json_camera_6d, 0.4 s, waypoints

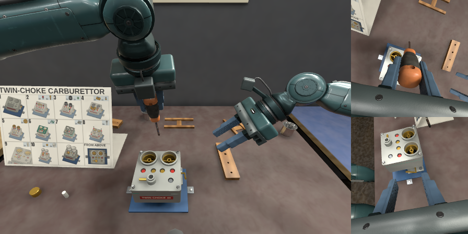R 118 59 420, -72 55 42, 0 -61 79, 43. L -56 -29 379, 1 53 85, 99 -10 5, 31. Base. Head 0 37. Camera 518, 0 -80 -60
{"right": {"position": [0.118, 0.059, 0.420], "rotation": [-0.698, -0.567, -0.437, -0.002, -0.609, 0.793], "gripper": 0.043}, "left": {"position": [-0.056, -0.029, 0.379], "rotation": [-0.115, -0.843, 0.526, 0.993, -0.105, 0.049], "gripper": 0.031}, "base": [0.000, 0.000, 0.000], "head": [-0.002, 0.646]}

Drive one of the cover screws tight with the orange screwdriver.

{"right": {"position": [0.118, 0.059, 0.420], "rotation": [-0.698, -0.567, -0.437, -0.002, -0.609, 0.793], "gripper": 0.043}, "left": {"position": [-0.085, -0.042, 0.378], "rotation": [-0.795, -0.482, 0.370, 0.597, -0.509, 0.620], "gripper": 0.000}, "base": [0.000, 0.000, 0.000], "head": [-0.002, 0.646]}
